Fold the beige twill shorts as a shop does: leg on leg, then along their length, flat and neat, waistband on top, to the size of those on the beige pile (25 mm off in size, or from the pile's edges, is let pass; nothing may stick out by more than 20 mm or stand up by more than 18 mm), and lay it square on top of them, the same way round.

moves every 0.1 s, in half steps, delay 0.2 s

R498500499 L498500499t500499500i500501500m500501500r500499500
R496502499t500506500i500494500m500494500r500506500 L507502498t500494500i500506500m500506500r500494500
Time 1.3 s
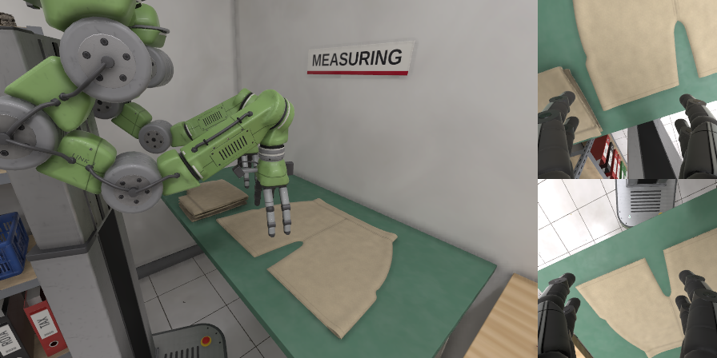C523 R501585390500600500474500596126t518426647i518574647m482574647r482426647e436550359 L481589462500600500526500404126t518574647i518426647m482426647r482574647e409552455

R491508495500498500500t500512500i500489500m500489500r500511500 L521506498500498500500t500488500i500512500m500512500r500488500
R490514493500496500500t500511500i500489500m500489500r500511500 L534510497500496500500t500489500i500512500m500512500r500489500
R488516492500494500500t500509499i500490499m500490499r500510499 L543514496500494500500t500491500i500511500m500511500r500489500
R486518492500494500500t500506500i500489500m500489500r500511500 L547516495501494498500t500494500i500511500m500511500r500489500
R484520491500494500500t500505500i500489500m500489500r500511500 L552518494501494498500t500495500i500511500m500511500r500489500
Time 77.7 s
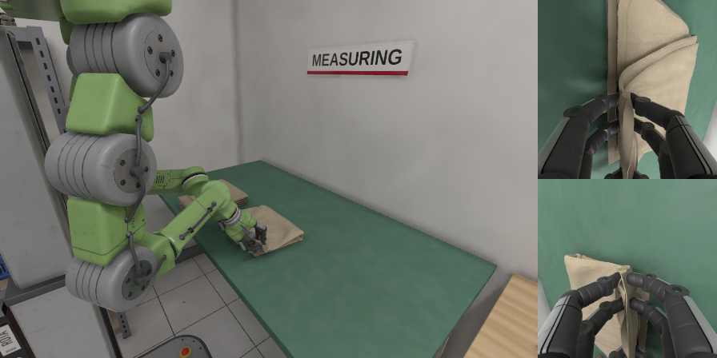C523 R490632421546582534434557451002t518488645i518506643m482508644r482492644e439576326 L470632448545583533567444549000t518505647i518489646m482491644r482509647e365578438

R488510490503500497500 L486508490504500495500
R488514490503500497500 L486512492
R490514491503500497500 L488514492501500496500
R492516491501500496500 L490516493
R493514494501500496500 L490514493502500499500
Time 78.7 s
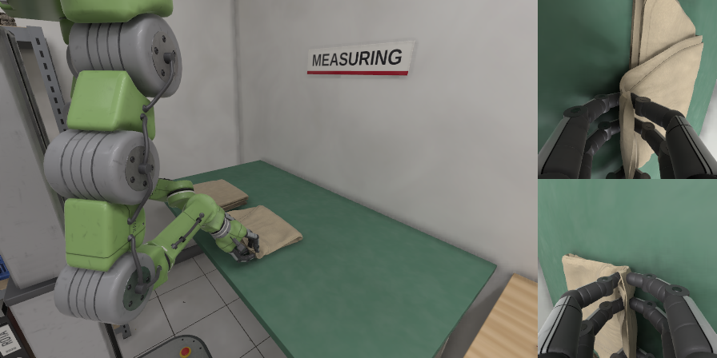C523 R486637418549579536436561453002t518488646i518506643m482508644r482492644e442574320 L465637444550579537564438547000t518505647i518489646m482491644r482509647e361577443

hold
hold
hold
hold
hold
L498502499
hold
hold
L498500501
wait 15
R497500497497500503500t501526485i500469479m500466478r500534477 L494500498497500503500t500472481i500540474m500533479r500461472
R493498494494500507500t500514493i500485492m500482491r500518491 L493500496493500509500t500485491i500525488m500520491r500476487
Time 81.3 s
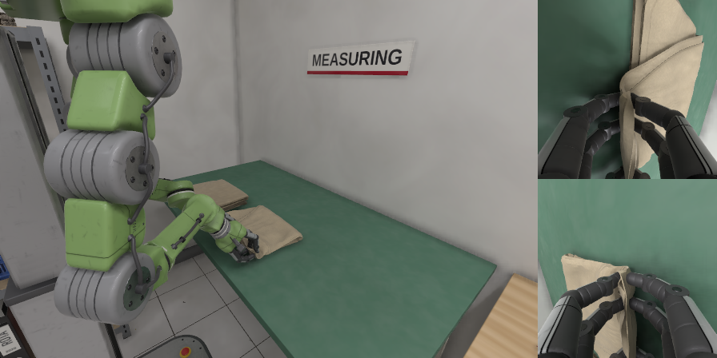C523 R485637418549579536436561453002t518488646i518506643m482508644r482492644e442574320 L465637444550579537564438547000t518505647i518489646m482491644r482509647e361577443

R491498493493500509500t500498500i500506502m500504501r500496501 L491500495493500510500t500506499i500502499m500499501r500500498
R491500493493500510500t500496501i500510503m500508502r500492502 L491498495493500510500t500506500i500500501m500498503r500502500
R493498494493500510500t501490501i500517503m500514502r500486502 L491498495493500510500t500511500i500493501m500492502r500507499
R493496494493500509500t501494501i500511502m500509502r500490502 L493498496493500510500t500507501i500495501m500496502r500504500
R491498493493500509500t501491501i500509501m500508501r500491501 L493498494493500510500t500509500i500491500m500491500r500509499
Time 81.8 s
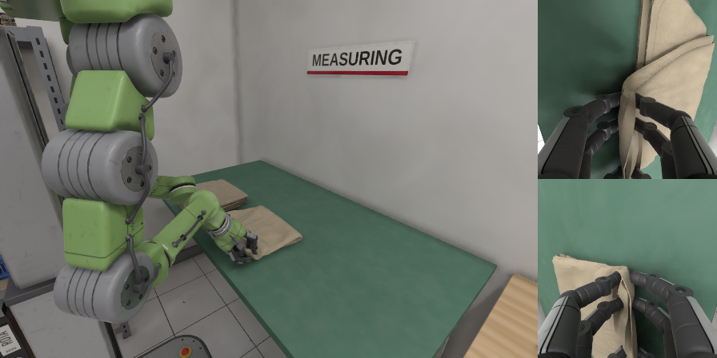C523 R483637416542585531432552449022t518481647i518518646m482518646r482482646e441574322 L463637443542585531569448550012t518514647i518486647m482485647r482515647e362577441

R491498495493500510500t500497500i500502500m500502500r500497500 L493496494493500509500t500502500i500497500m500496500r500504500
R493498496493500510500t500495500i500504500m500505500r500495500 L493496494491500508500t500505500i500493500m500494499r500506500
R491498495493500510500t500499500i500502500m500502500r500498500 L493498494491500510500t500502500i500497500m500498500r500502501
R491498493493502510500t500496500i500505500m500506500r500495500 L493498494493500510500t500507500i500493500m500494500r500507500
R493498494493502509500t500498500i500502500m500502500r500498500 L493498494493500509500t500502500i500498500m500498500r500502500
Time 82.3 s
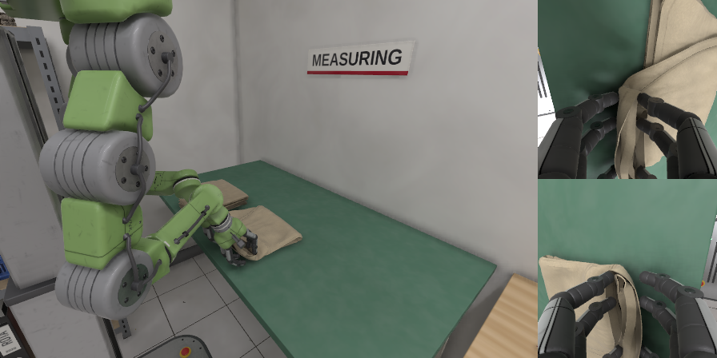C523 R481637414534591525427542446034t519475647i518525647m482524647r482475647e440575324 L461637441534591525573458554027t518522647i518478647m482478647r482522647e363577439

R493498494493500509500t500495500i500505500m500506500r500495500 L493498496493500509500t500506500i500494500m500494500r500506500
R491498495491500510500t500498500i500502500m500502500r500498500 L493498496493500510500t500502500i500498500m500498500r500502500
R491498495491500510500t500494500i500506500m500506500r500494500 L493498494493500510500t500507500i500493500m500493500r500507500
R491498493493500510500t500498500i500502500m500501500r500498500 L493498494493500510500t500501500i500498500m500498500r500502500
R491498493493500510500t500494500i500506500m500506500r500494500 L493498496493500510500t500506500i500493500m500494500r500507500
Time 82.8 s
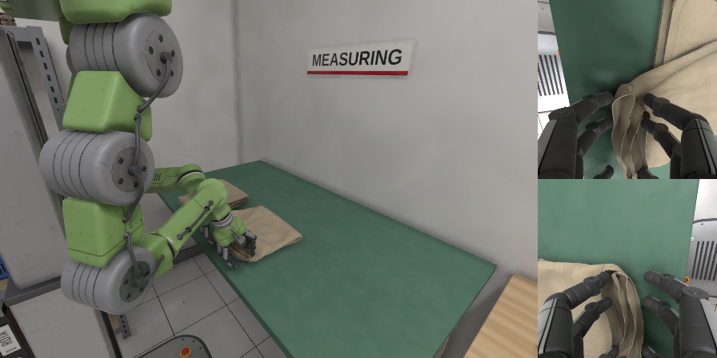C523 R479636413527594519424533444043t519470647i518529647m482530647r482471647e439576327 L459636440527594519576467556039t518528647i518473647m482473647r482527647e366577438

R493496496493500509500 L493498496493500509500t500506500i500494500m500494500r500506500
R497492497494500507500 L497492497494500507500
R500486500496500507500 L500484500496500507500r500503500
R501478502496500507500 L502478501495500509500
R503472503493500509500 L502474501493500509500
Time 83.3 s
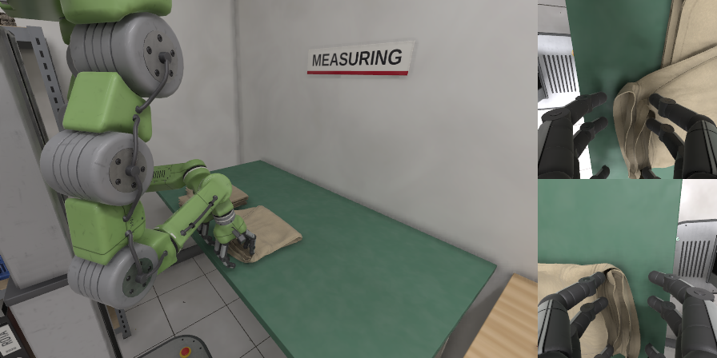C523 R477635412519597514422524442055t519465647i518535647m482535647r482465647e439576331 L457635439519597514578476557054t518535647i518466647m482465647r482535647e369578436

R503468503491500510500 L503468503493500510500
R503466503491500510500 L503466503493500510500
R504470501491500510500 L503470503493500510500
R502476501493500509500 L503476503495500509500
R502482501496500505500 L502482501496500507500
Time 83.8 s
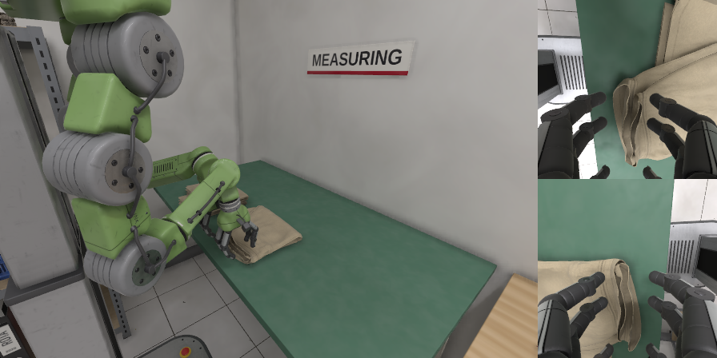C523 R478626412510599507420513441055t519464647i518535647m482535647r482465647e440577338 L458627439510599507580487559054t518535647i518465647m482465647r482535647e376578435

R499486502497500503500 L500486500
hold
R500498500
hold
hold
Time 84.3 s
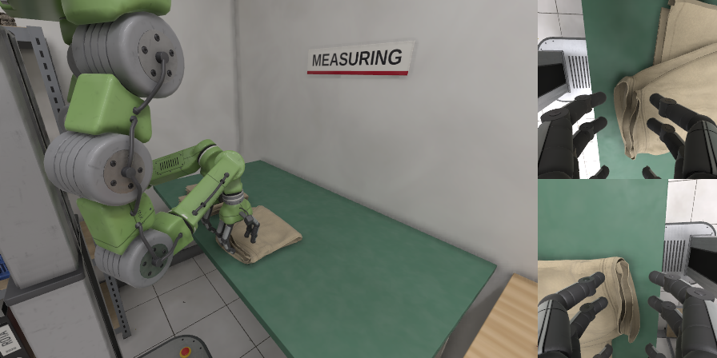C523 R478624412507600505420509441055t519464647i518535647m482535647r482465647e441577341 L458624439507600505580491559054t518535647i518465647m482465647r482535647e378577434

R507500504499500502500t500503500i500497500m500497500r500503500 L507500504498500501500t500497500i500503500m500503500r500497500
R514500510t500509500i500491500m500491500r500509500 L514500510t500491500i500509500m500509500r500491500
R519500514498500501500t500512500i500488500m500488500r500512500 L518500511499500502500t500488500i500513500m500513500r500488500
R521502514498500501500t500513500i500487500m500487500r500513500 L518502511499500502500t500487500i500513500m500513500r500488500
R521502514499500502500t500513500i500487500m500487500r500513500 L518502511497500503500t500488500i500512500m500513500r500488500
R519504514499500504500t500505498i500493498m500492498r500508498 L518504511t500495498i500508497m500508497r500493498
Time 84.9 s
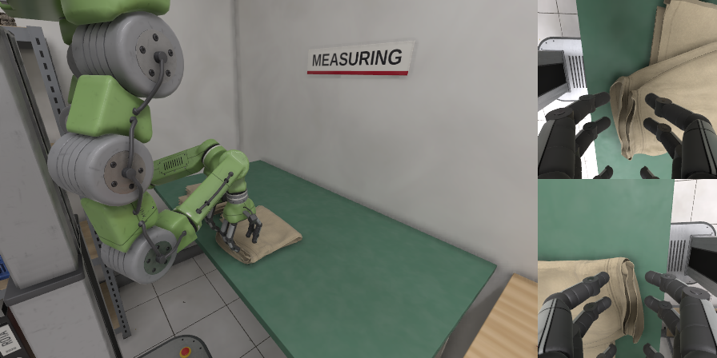C523 R481624415506600504420507441036t519475647i518526647m482526647r482474647e443578346 L461624441506600504581493559035t518525647i518475647m482474647r482526647e383578434

R517506513497500503500t500516494i500478491m500477491r500523491 L516504511499500502500t500485494i500523491m500523491r500478492
R517506513t500501499i500498499m500498499r500502499 L514506510499500502500t500498500i500502500m500502500r500497500
R516508511498500501500t500510497i500486495m500486495r500514495 L512508508497498503500t500491498i500512496m500512496r500488496
R512508508497500503500t500495503i500507504m500507504r500492504 L511510505497500503500t500505503i500492504m500492504r500507504
R509510507t500504499i500493498m500493498r500507498 L507510504499500504500
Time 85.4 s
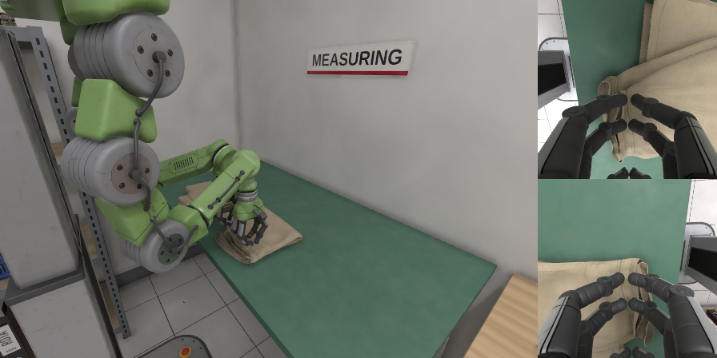C523 R487626419503600502420503441004t519489644i518509643m482509643r482492643e446578353 L466626445503600502580497559003t518511645i518492644m482492644r482509644e389578435

R505512505499500502500t500494503i500508504m500508503r500492503 L505510504499500504500r500507503
R502514501497500503500 L502514501498500501500i500496501
R499516498i500508503 L497516497
R493520496 L491520495500500500500
R488524492 L490524493
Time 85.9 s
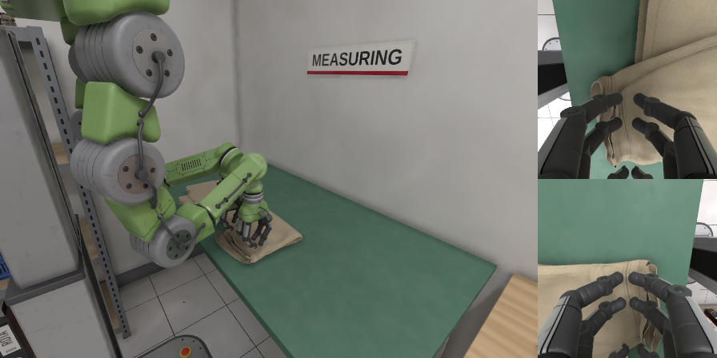C523 R489629420500600500420500441011t519486646i518513646m482513646r482487646e448579356 L468629445500600500581500559013t518515647i518486646m482486647r482515647e392578435

R486524490 L486526490
R484524489 L486522490
R486520490 L486520490
R488516490 L488516490
R488512490 L488512490
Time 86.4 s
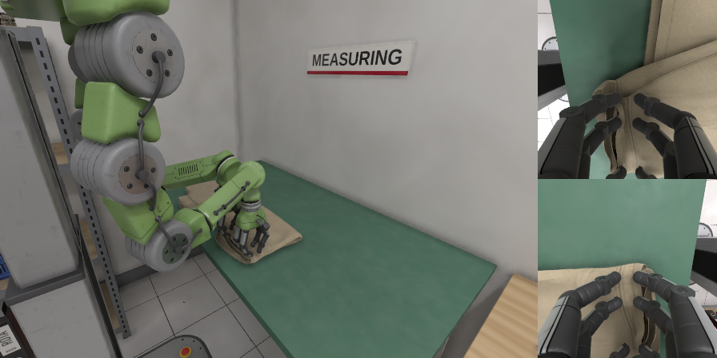C523 R486636418500600499420500441014t519485647i518515647m482515646r482485646e446580352 L465636443500600500581500559014t518515647i518485646m482486647r482515647e388579434

R488510490 L486512492
R488510490 L488512492
R490508493 L490508493
R490506493 L490504493
R490506493 L490506493m500499500
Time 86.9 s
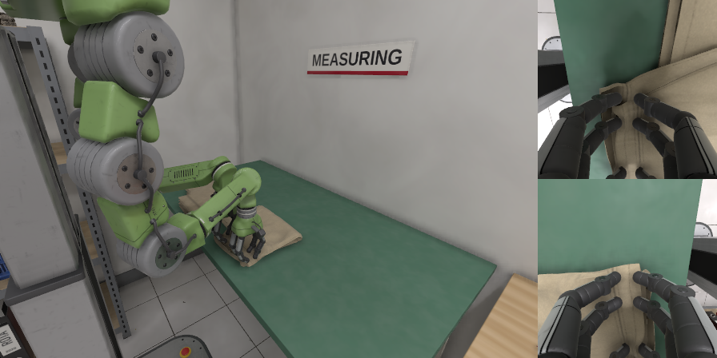C523 R483639415500600500419500441014t519485647i518515647m482515646r482485646e444580349 L462639441500600500581500559014t518515647i518485646m482486646r482516647e385580434

hold
Rm500501501r500500501 Lr500499500
hold
Lm500498501
Rm500502501 Lr500498500
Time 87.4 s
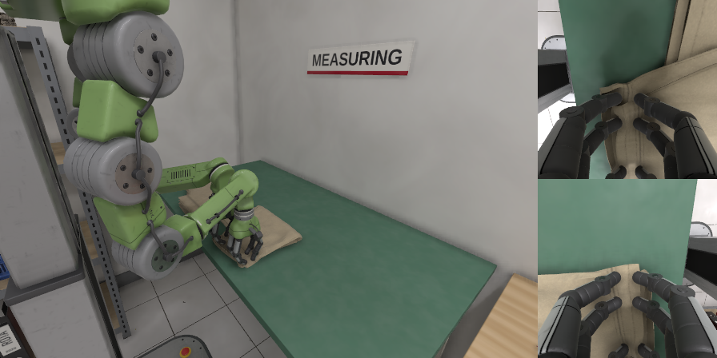C523 R482639415500600500420500441013t518486646i518515647m482514647r482485647e444580348 L461639440501600500581499559013t519515647i518485646m482485646r482515647e384580434

Rt499501499
Rm500503501
Ri500502501
Lt501499500m500498501
Rm500503502
hold
Rt500499501
Rt501499501m500503501
Rm500504501 Lt499500500
R499502498t501497501i500504501m500506501r500498500 L496502499t499503500i500497500m500495501r500501499
R499496498t500490500i500511500m500513500r500491499 L496494499t499509500i500492500m500489501r500507499
R499488498t500484499i500518500m500520500r500484499 L496484499t500513500i500487500m500482500r500514499
R498478499t500489499i500518499m500519499r500483499 L500476500m500482500r500514500
R500472500t499500500i500503500m500504500r500496500 L502472501t500501500i500498501m500498500r500503501
R502474501t500500501i500500499m500499500r500498501 L503472503t500502500i500497500m500501500r500503501
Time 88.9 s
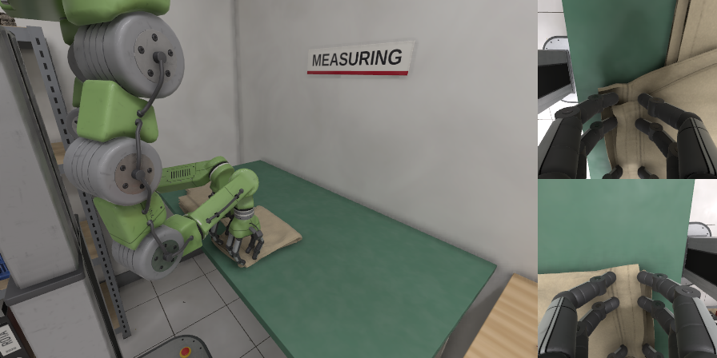C523 R482637415500600500419500441038t519473647i518527647m482528647r482475646e444579348 L460637440500600500581500559032t518525647i518477646m482473647r482524646e384579434

R503474503t500494500i500503500m500502500r500495501 L503472503t500508500i500492500m500497499r500506500
R505474505t500486500i500511500m500509500r500488500 L506474508t500514500i500486500m500489500r500513500
R510474509m500509500 L508474515t500512500i500488500
R514476510 L511476520i500492500m500493500
R517478513 L514478525
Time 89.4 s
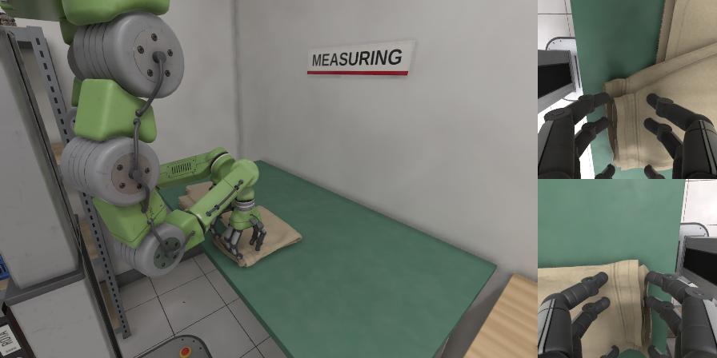C523 R483630416500600500420500441061t518461647i518538647m482538647r482462646e445579350 L462629442500600500581500559059t518538647i518463647m482462647r482537647e386578434

R521480514 L515480527r500502500
R522480517 L516482530r500501500
R522484517 L516486530
R524488517 L516488530
R521490514 L515492529
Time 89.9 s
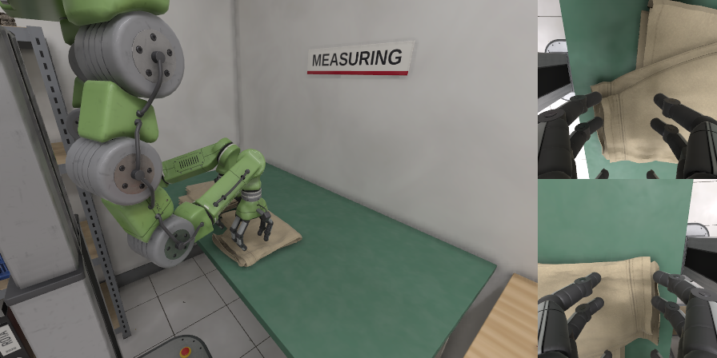C523 R488625420500600500419500441065t518460647i518540646m482540647r482460646e449578357 L466625449500600500581500559065t518541647i518460647m482459647r482540647e393577435

R517490513 L512494524
R509496507 L507496512
hold
hold
hold
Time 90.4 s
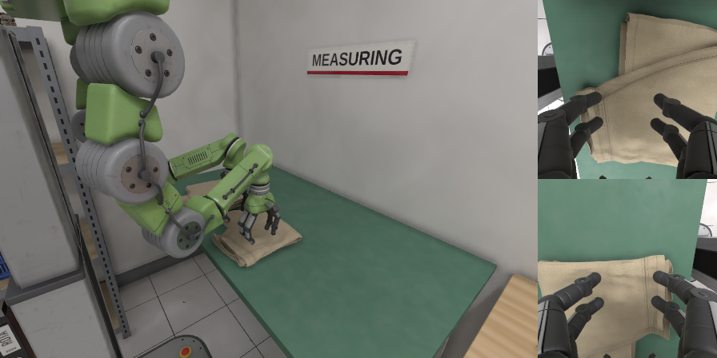C523 R493623423500600500420500441065t518459647i518540646m482540647r482460646e451577361 L470623455500600500581500559065t518541647i518460647m482459647r482540647e397576437

R498498499
R499498502t500503500i500497500m500497500r500503500 L499500502t500497500i500503500m500503500r500497500
R510500509t500505500i500495500m500495500r500505500 L507500512t500495500i500505500m500505500r500495500
R520500518499500502500t500505500i500495500m500495500 L514500525499500502500t500495500i500505500m500505500r500495500
R526500524t500505500i500495500m500495500r500505500 L519500535t500495500i500505500m500505500r500495500
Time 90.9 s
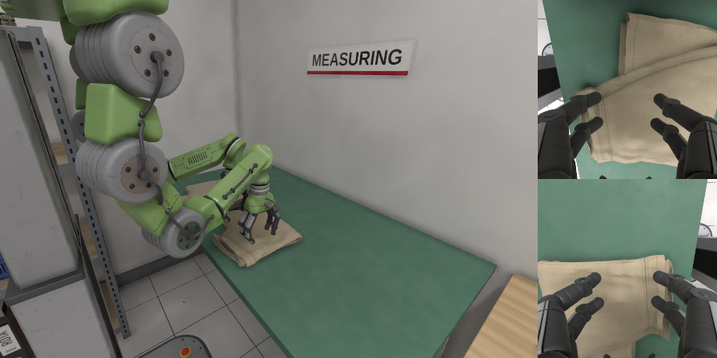C523 R494623424500600500420500441060t518462647i518538646m482538647r482462646e452577362 L470623456500600500581500559060t518538647i518462647m482462647r482538647e397576437

R531500530499500502500t500504500i500495500m500496500r500505500 L524500540498500501500t500499500i500501500m500501500r500499500
R535500531t500509498i500488498m500487498r500512498 L527502543498500501500t500490498i500514497m500514497r500486497
R538502534499500502500t500502500i500498500m500498500r500501500 L531502544499500502500t500498500i500502500m500502500r500498500
R540504534r500499500 L532502547499500502500t500491498i500512498m500512498r500488498
R540502534499500502500r500496501 L532504547499500502500t500503501i500496501m500496501r500504501
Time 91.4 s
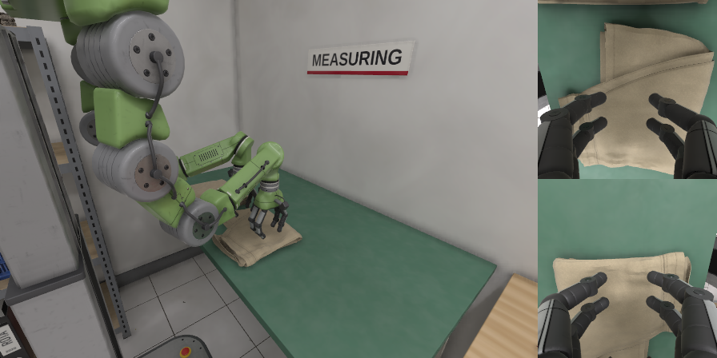C523 R502623431498600499420498441042t518471646i518529646m482528646r482471645e460575372 L476624466498600498581503559043t518530646i518471646m482471646r482529645e408575442

R540504534498500501500 L535506543499500502500
R540506534t500499500 L536506541498500501500
R537510531499500502500 L535508539
R535512531499500502500 L533512537499500502500
R532516526499500502500 L533518530499500502500
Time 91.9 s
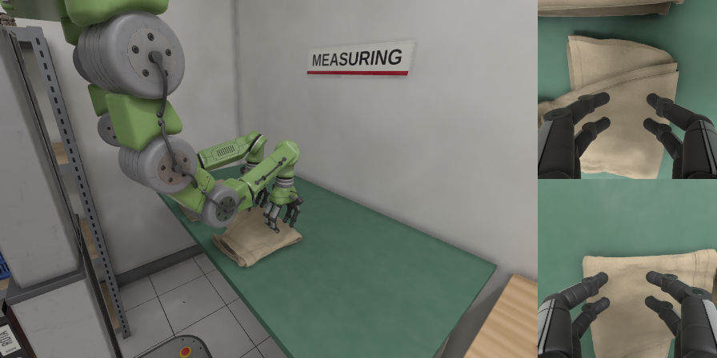C523 R513625441496600497420495441048t518468647i518532646m482531647r482468646e470571383 L486626478495600496581506559047t518532647i518469646m482469646r482531646e420571449

R529520523499500502500 L530520527499500502500
R524518519499500502500 L525518522
R518516516 L522514517500500500500
R510508507500500500500 L512508510
hold
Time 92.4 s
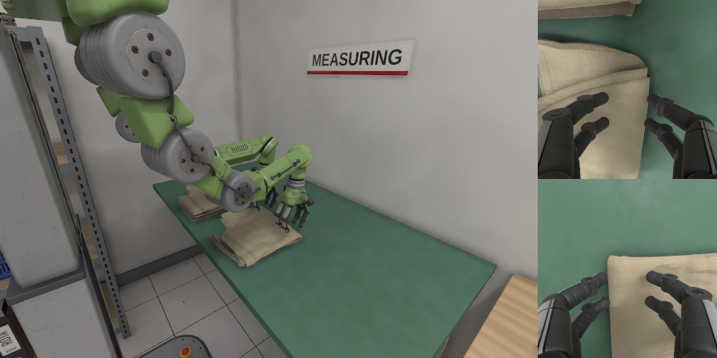C523 R521631448493600495420491441048t518468647i518532646m482531647r482468646e477567391 L495631486493600495580509559048t518532647i518468646m482468646r482531646e431566455

hold
R497498497
hold
R498500499
R498502499 L498502499
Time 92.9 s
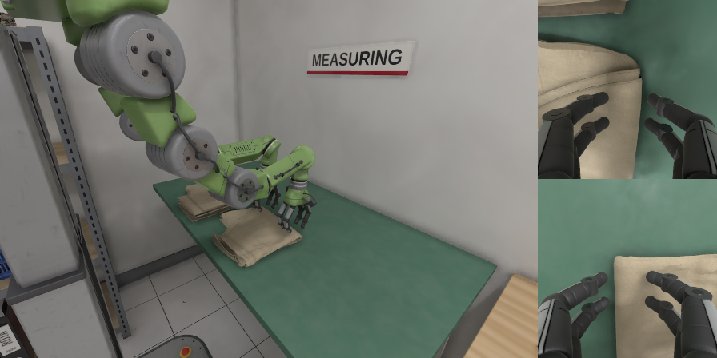C523 R522631448493600495420491441048t518468647i518532646m482531647r482468646e478567391 L496632487493600495580509559048t518532647i518468646m482468646r482531646e431566455

R498506499 L498506499
R498510499 L496510499
R496512499 L497512497
R496514501 L496516499
R496516501 L496516499
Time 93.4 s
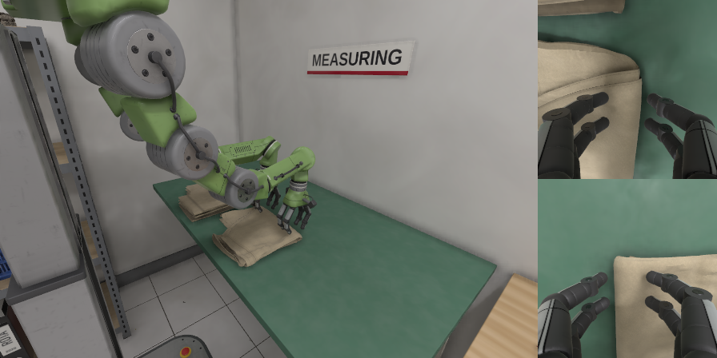C523 R522634448493600495420491441048t518468647i518532646m482531647r482468646e478567392 L496634487493600495580509559048t518532647i518468646m482468646r482531646e431566455

R498518499 L496516499
R496516499 L496516499
R496514499 L496514499
R496512499 L496512499
R496508499 L496508499
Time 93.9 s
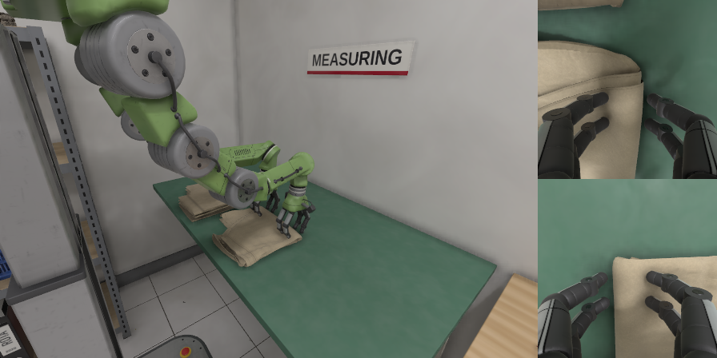C523 R522638449493600495420491441048t518468647i518532646m482531647r482468646e478567392 L495639487493600495580509559048t518532647i518468646m482468646r482531646e431567456

Rm500501500
L496504499
hold
Li500498501m500499501
Rt500505500i500496500m500496500r500505500 L496504499500500500500t500495500i500504501m500504501r500496501
R497502497498500501500 L495504496498500501500
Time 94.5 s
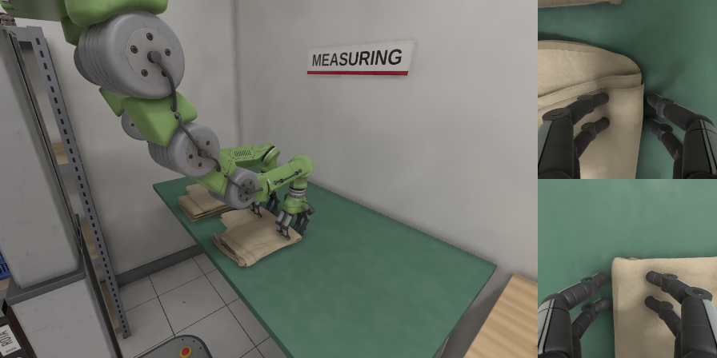C523 R521639449493600495420491441048t518468647i518531646m482531646r482468646e478567392 L495639487493600495580509559047t518532647i518469646m482469646r482531646e431566456

R495504496497500503500t500505500i500495500m500496500 L493506496497500503500t500494500i500505500m500505500r500495500
Rt500505500i500495500m500496500r500504500 L493506496t500494500i500505500m500505500r500494500
R495502496498502501500t500505499m500496500r500504500 L493506496499500502500t500494500i500505500m500505500r500494500
R493502494497502503500t500506499i500495500r500504500 L493506496499500504500t500494500i500505500m500505500r500494500
R493502494497500503500t500505500i500495500m500496500r500504500 L491506495497500503500t500494499i500505500m500505500r500494499
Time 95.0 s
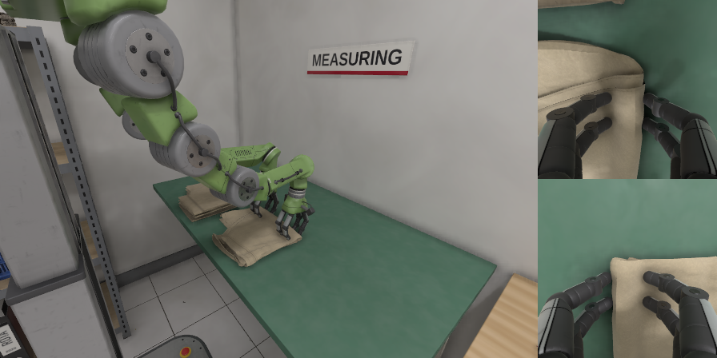C523 R521640449491599494420489441037t518475647i518527646m482527646r482473646e478566393 L494639486491599493580512559035t518524647i518473646m482473646r482526647e432566456

R493502494i500495500m500496500r500504500 L491506495497500503500t500494499i500505500m500505500r500494499
R493502494497500503500t500504500i500495500r500504500 L491504495t500494499i500505500r500494499
R491502493t500505500i500495500m500496501r500505500 L489504495499500504500i500505500m500505500
R491502493497500503500t500505500i500495500r500505500 L490506493497500503500t500495500i500505500r500495500
R491502493t500505500i500495500m500496501r500505500 L490506493t500495500i500505500m500505500r500495500
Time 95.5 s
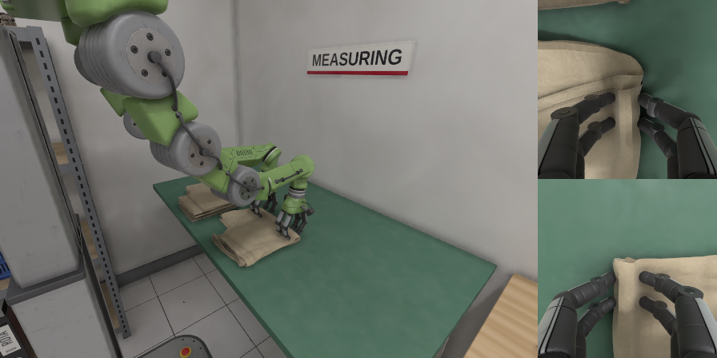C523 R520639448488599491420485441025t518480647i518522647m482522646r482478647e479566394 L493639486488599491580515559025t518519647i518477647m482477647r482520647e433565457

R493502494499500502500t500506500i500494500m500495500r500506500 L489504495499500502500t500499500i500506500m500505500r500494500
R493502494t500506500i500494500m500494500 L489504495i500506500m500506500r500493499
R494502492t500507499i500493499m500494499r500507499 Li500506499r500493499
R494502492t500508499i500493499m500493499r500508499 L491504495i500507499m500507499r500497499
Rt500508499i500493499m500493499 Li500507499m500507499
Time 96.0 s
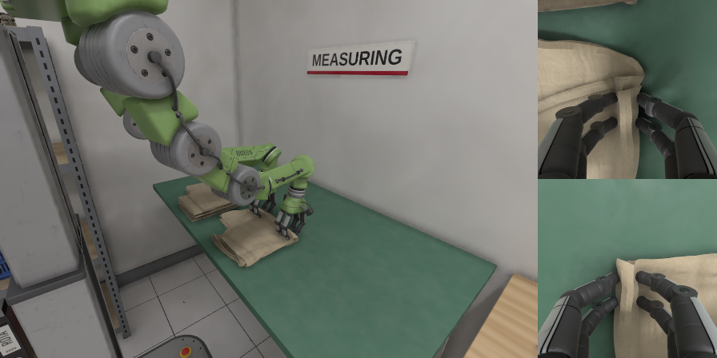C523 R518639447486599491421483441016t518486648i518517648m482519647r482481648e479566393 L492639485486599490579517558022t518519648i518481647m482480647r482518648e432565457

Rt500502499i500493499r500505499 Lm500507499
R497504497t500509496i500489495m500489496r500512495 Li500507499m500502499
Rt501522489i500471485m500472486r500530485 Lt500492497i500509497m500510497r500488496
Rt501532480i500458472m500458473r500543472 Lt500479491i500527487m500527487r500470486
Rt501533478i500456468m500460471r500541471 Lt501468483i500540473m500541474r500457473
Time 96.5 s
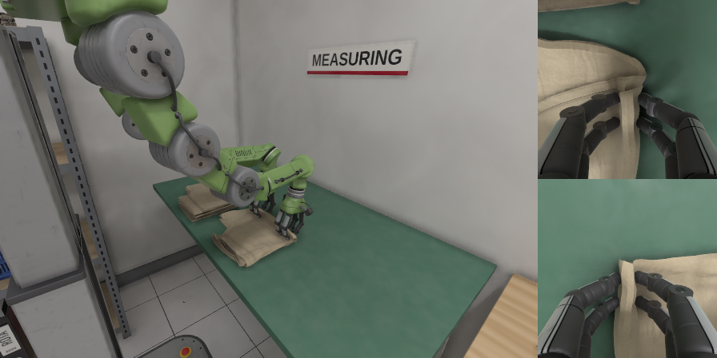C523 R518639447486599491421483441007t518490647i518513647m482515647r482485647e478566393 L492639484486599490579517558019t518520648i518485647m482483647r482520648e432565456

R499504496498500499500i500457469m500460472r500538473 Lt501470482i500540470m500541471r500459471
R499504496m500461473 Li500539471r500463474
Ri500457470 Li500539472m500539473r500463475
Lt500473484
hold
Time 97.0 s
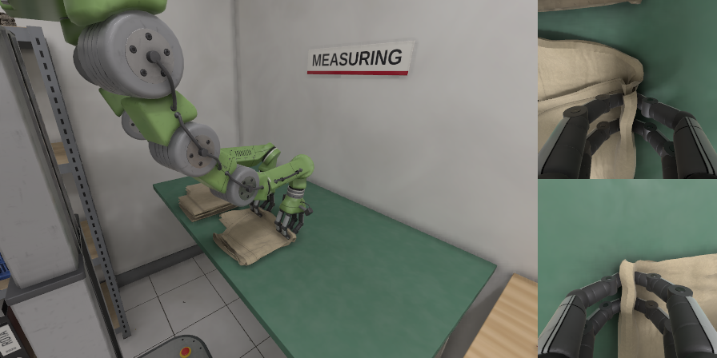C523 R518639447486599490421483442004t518492646i518512646m482511644r482492644e479566393 L491639484486598489579517558005t518511644i518491645m482489644r482509643e432565456

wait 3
R498496493501500498500 L494498498501500498500
R496486493503500497500 L491488495503500497500
R492478491504500495500 L489480495505500495500
R490472491504500495500 L489474495504500495500
R489468488504500495500 L488468492504500495500
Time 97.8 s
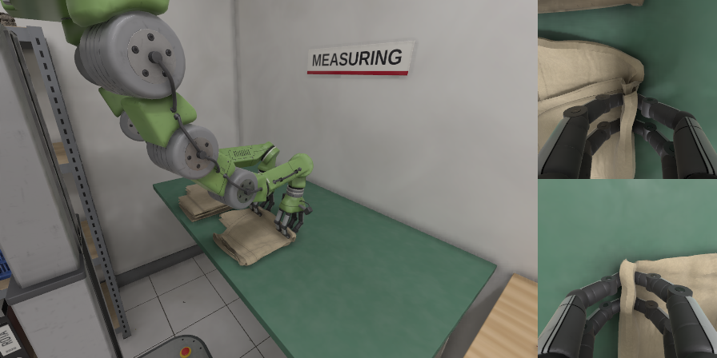C523 R517637446488599492420486441003t519492646i518512645m482511644r482492644e476568391 L491637484488599491580515559004t518511644i518491644m482490644r482509643e429567454

R491466489504500495500 L486466492504500495500
R489466488504500495500 L486466490505500495500
R487466488504500495500 L486464490505500495500
R485466487504500495500 L482464489504500495500
R483462487504500495500t500532479 L480462488504500495500
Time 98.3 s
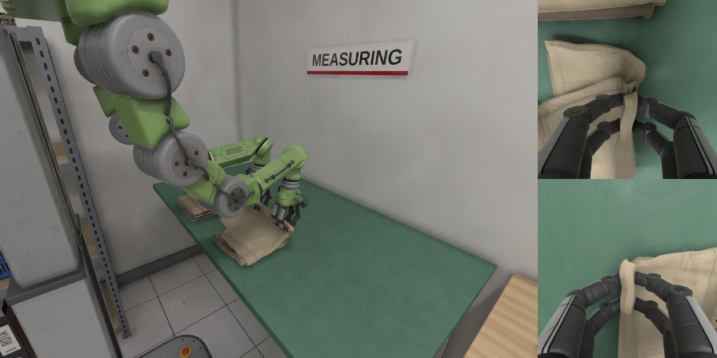C523 R514628444493600496420492441003t519492646i518512645m482511644r482492644e471570385 L488628481493600495580508559004t518511644i518491644m482490644r482509643e422570451

R482462484504500493500 L480462488504500493500
R482462484504500493500 L479460486504500493500
R480460482504500495500 L477460485505500495500
R480460482504500495500 L477460485505498495500
R478460481504500493500 L478460483504500495500
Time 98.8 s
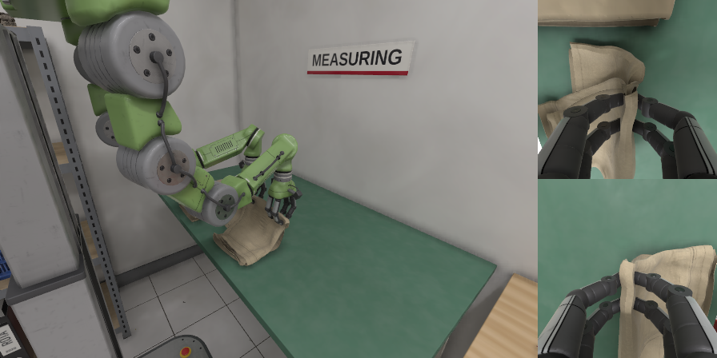C523 R509618440499600500420499440003t518492646i518511645m482510644r482492644e465572379 L483618478499600499581501559004t518511644i518491644m482490644r482509643e415571446

R478460481504500493500 L478458483504500493500
R480460482504500495500 L477458485504500493500
R480458484504500495500 L477458485505500495500
R480458484504500493500 L479458486505500495500
R480460484504500493500 L479460486504500495500
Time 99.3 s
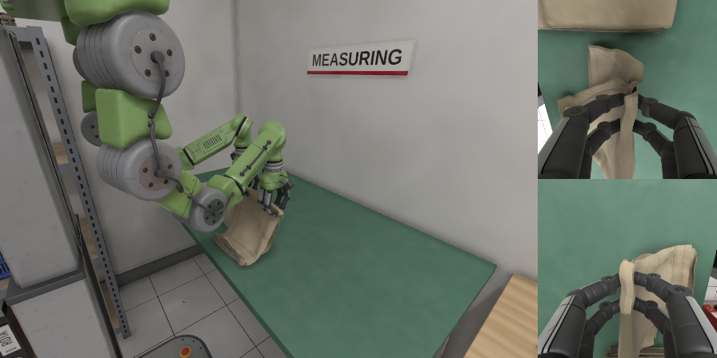C523 R503606436506600505420507441003t518492646i518511645m482510644r482492644e460571374 L477606473506600504580493559004t518511644i518491644m482490644r482509643e407571443

R480460484504500495500 L479460486504500495500
R482462484504500495500e485480479 L479460486505500495500e491496495
R482462484504500495500 L479460486505500495500
R482464484504500495500 L481462486504500493500
R482466484504500495500 L480466488504500495500i500538473
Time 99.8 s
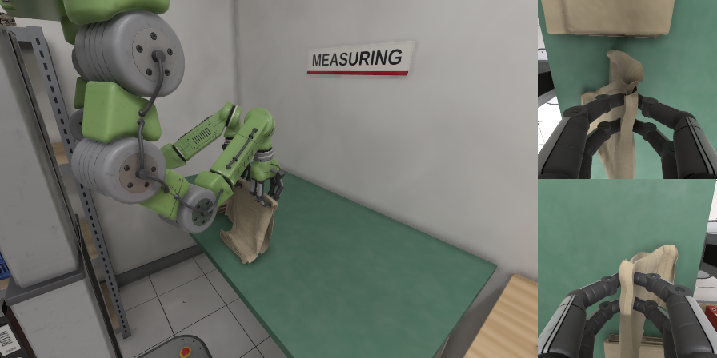C523 R499596432511599508420514441003t518492646i518511645m482510644r482492644e456568368 L472597470510599508580487559004t518511644i518491644m482490644r482509643e402570440

R484466485504500495500 L480466488504498495500
R485468485504500495500 L482466489504500495500
R485470487504500495500 L484468489504500495500
R485472487 L484472489503500497500
R487474488503500497500 L486474492503500497500
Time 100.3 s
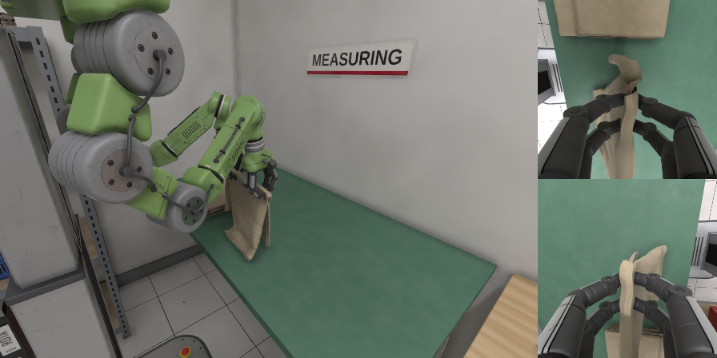C523 R494588429515598512421519442003t518492646i518511645m482510644r482491644e452565363 L468588467516598511579481558004t518511644i518491644m482490644r482509643e397567437

R489476488503500497500 L488476492503500497500
R492480491501500496500 L488478492
R495488495 L491486495502500499500
Re490466478 Le476464491
Re489468480 Le476458491
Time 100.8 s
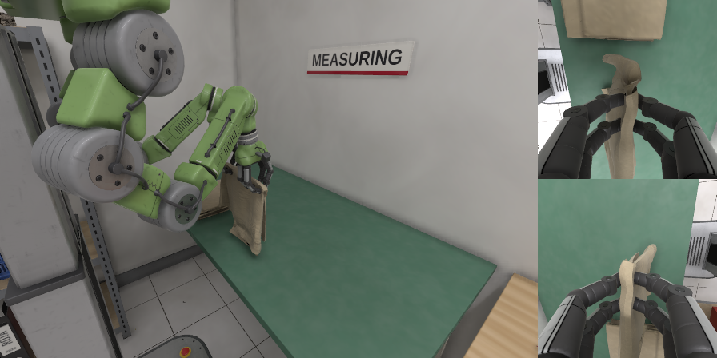C523 R492583427518598513422522442003t518492646i518511645m482510644r482491644e451563361 L465583465518598513579478558004t518511644i518491644m482490644r482509643e393564436

hold
hold
Re489470480
hold
hold
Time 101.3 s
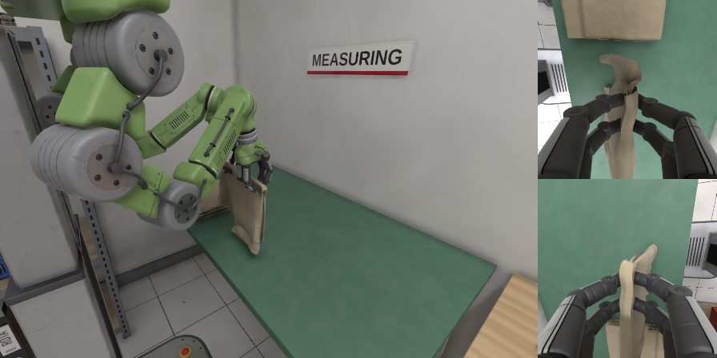C523 R492583427518598513422522442003t519492646i518511645m482510644r482491644e451563361 L465583465518598513579478558004t518511644i518491644m482490644r482509643e390559435

hold
hold
hold
hold
hold
